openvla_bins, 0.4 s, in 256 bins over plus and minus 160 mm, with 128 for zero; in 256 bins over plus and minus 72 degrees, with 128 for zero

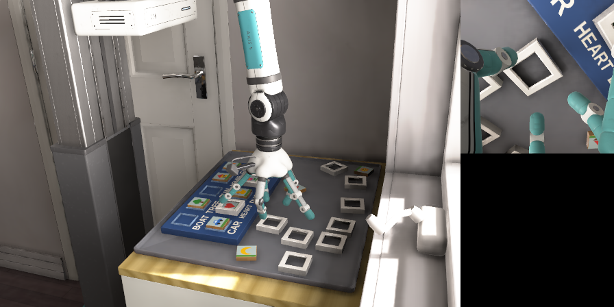R 97 124 1146, 5 92 38, 45 -36 82, 72, tips 0 -44 147, 110 -36 132, 26 35 147, -26 36 147, -111 -36 131. Camera 612, -6 -93 -37

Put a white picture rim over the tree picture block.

131 130 127 128 128 128 116 128 128 128 128 128 127 128 128 128 128 128 128 128 128 128
